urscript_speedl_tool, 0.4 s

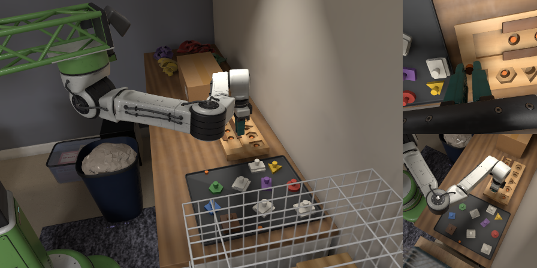R 102 721 1047, 0 100 -1, -21 0 98, 14. Base. Camera 852, -4 57 82, 100 7 0

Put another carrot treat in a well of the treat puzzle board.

speedl(in_tool([-0.110, 0.200, 0.049, 0.00, 0.00, 0.01]), a=5)
rq_move(226)
set_base([0.000, 0.000, 0.000])
